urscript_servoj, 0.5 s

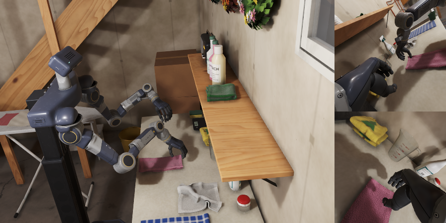R joints -4 48 -57 66 11 -76 57, 570 50 61, -5 0 -100, 100 -1 -5, 44, tips 15 17 124, 21 76 125, 4 77 125, -12 76 121, -28 78 109. L joints 55 37 -32 85 75 -92 -59, 508 276 183, 20 -29 -94, -53 77 -35, 30, tips 15 -24 124, 21 -69 126, 4 -69 125, -13 -70 122, -28 -72 109. Torso joints 667. Base. Camera 561 -1507 1170, -1 89 -46, 100 -3 -9
servoj([-0.0640, 0.8460, -0.9953, 1.1467, 0.1897, -1.3188, 0.9865]) # right
rq_move(137) # right
set_thumb([0.015, 0.017, 0.124]) # right
set_index([0.021, 0.076, 0.125]) # right
set_middle([0.004, 0.077, 0.125]) # right
set_ring([-0.012, 0.076, 0.121]) # right
set_little([-0.028, 0.078, 0.109]) # right
servoj([0.9631, 0.6530, -0.5633, 1.4908, 1.3166, -1.6067, -1.0382]) # left
rq_move(175) # left
set_thumb([0.015, -0.024, 0.124]) # left
set_index([0.021, -0.069, 0.126]) # left
set_middle([0.004, -0.069, 0.125]) # left
set_ring([-0.013, -0.070, 0.122]) # left
set_little([-0.028, -0.072, 0.109]) # left
set_torso([0.667])
set_base([0.000, 0.000, 0.0000])

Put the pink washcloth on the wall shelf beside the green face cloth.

servoj([-0.0823, 0.8253, -0.9977, 1.0816, 0.1703, -1.2505, 0.9994]) # right
